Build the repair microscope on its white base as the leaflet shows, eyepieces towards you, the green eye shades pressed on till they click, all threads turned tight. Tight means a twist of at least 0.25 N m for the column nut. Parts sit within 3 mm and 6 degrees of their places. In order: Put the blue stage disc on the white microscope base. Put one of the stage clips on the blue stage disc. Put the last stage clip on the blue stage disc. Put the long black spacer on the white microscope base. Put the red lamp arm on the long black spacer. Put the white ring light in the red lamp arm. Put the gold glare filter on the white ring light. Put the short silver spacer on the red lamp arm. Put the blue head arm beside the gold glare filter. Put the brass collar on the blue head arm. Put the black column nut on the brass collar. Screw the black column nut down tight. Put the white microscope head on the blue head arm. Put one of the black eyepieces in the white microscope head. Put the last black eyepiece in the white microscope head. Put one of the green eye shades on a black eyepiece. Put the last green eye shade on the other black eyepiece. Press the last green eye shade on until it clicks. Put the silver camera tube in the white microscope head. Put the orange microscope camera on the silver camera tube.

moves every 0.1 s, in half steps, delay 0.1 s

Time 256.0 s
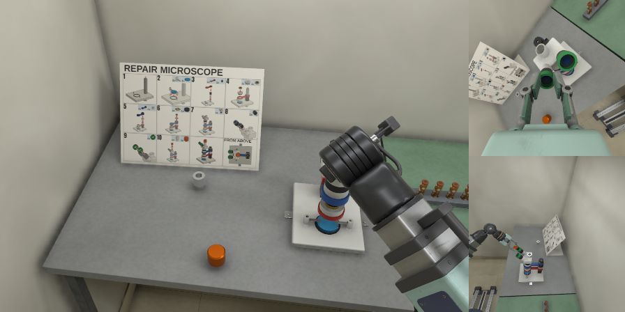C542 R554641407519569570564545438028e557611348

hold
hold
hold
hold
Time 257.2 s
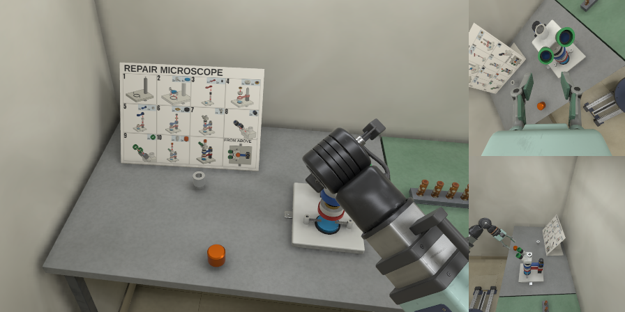C542 R543641397518575564570536438052e548608344

R411566563473482492500
R409570576470480492500
R410570580470478492500
R412570584469478494500
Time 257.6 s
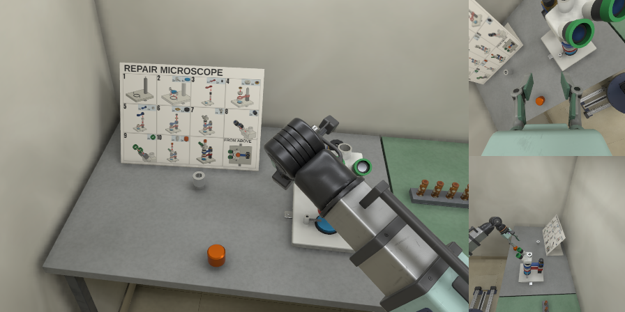C542 R530651407516582555576525441052e539611355

R414568584470476495500
R414568584469476496500
R416568586468474498500
R416566588469474499500
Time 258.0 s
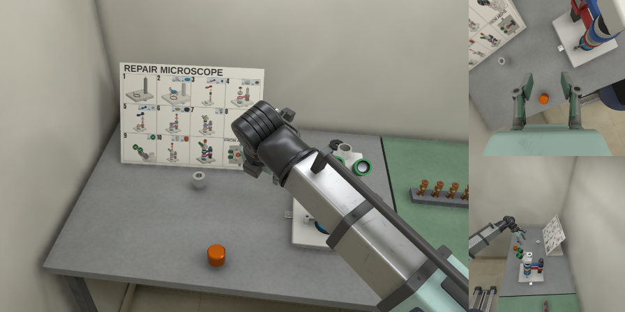C542 R516662421512590542585513448052e526616376

R417568590469474499500
R416566588470474501500
R417568587470474501500
R417568587472474502500
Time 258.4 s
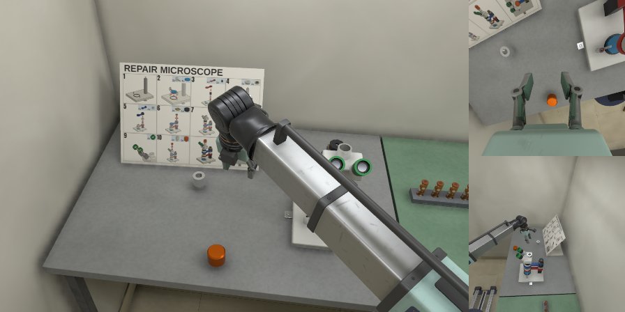C542 R502673435508596526591504460052e514621398

R417568587474474502500
R417568587476474504500
R420568587477476505500
R424570583479478504500
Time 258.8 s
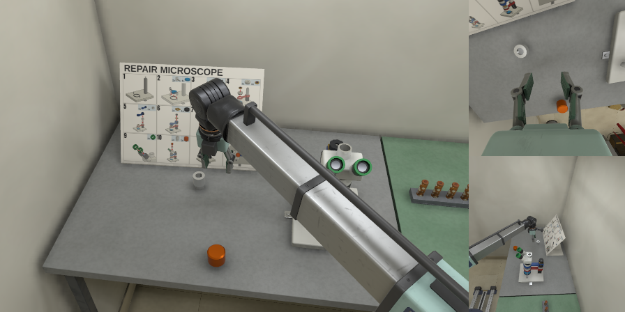C542 R488684450504599513596500473052e502629420

R433566572482480504500
R445560558486484502500
R465554536490488504500
R483548519494492503500
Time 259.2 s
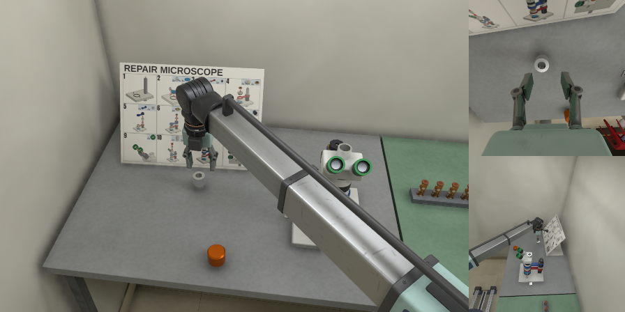C542 R478695461501600502599499484052e492638438

R494536506
R499518501499498501500
hold
hold
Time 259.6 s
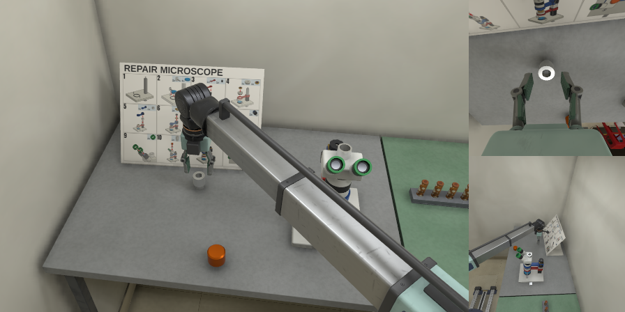C542 R476701463500600500599500487052e491644442

hold
R499520499
R499540499
R499554499
